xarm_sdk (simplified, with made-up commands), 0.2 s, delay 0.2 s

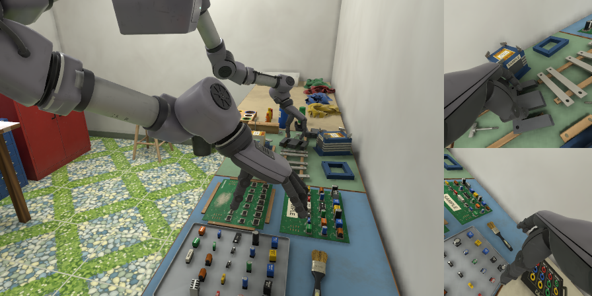R 219 -351 1000, 0 0 -100, 100 0 0, 96, tips 15 -12 123, 26 105 124, 5 106 125, -16 106 122, -40 102 103. L 468 429 832, -12 -25 -96, -93 37 2, 25, tips 15 -19 125, 23 -74 125, 5 -44 74, -11 -40 66, -27 -38 60. Base. Camera 141 -812 1316, -1 92 -40, 100 0 -2
right.set_servo_cartesian([218.9, -350.6, 999.7, -179.9, 0.3, 89.8])
right.set_gripper_position(850)
right.move_thumb(15.0, -12.1, 123.1)
right.move_index(25.9, 105.4, 124.4)
right.move_middle(5.0, 106.3, 125.3)
right.move_ring(-16.1, 106.2, 121.7)
right.move_little(-39.7, 102.0, 103.2)
left.set_servo_cartesian([467.9, 429.0, 832.3, 178.8, -16.1, -111.7])
left.set_gripper_position(220)
left.move_thumb(14.9, -18.8, 124.9)
left.move_index(22.9, -73.5, 125.5)
left.move_middle(5.0, -43.8, 74.5)
left.move_ring(-11.3, -40.0, 65.7)
left.move_little(-27.1, -37.8, 59.9)
base.move(0.0, 0.0, 0.0)

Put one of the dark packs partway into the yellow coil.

right.set_servo_cartesian([219.0, -350.3, 999.6, -179.9, 0.2, 89.8])
right.move_thumb(15.0, -12.0, 123.1)
left.set_servo_cartesian([466.2, 428.1, 832.3, 178.8, -15.9, -111.7])
left.move_thumb(15.0, -18.8, 125.0)
left.move_index(23.0, -73.7, 125.5)
left.move_middle(5.0, -43.7, 74.1)
left.move_ring(-11.3, -40.0, 65.5)
left.move_little(-27.1, -37.8, 60.0)
base.move(-0.1, 0.0, 0.0)
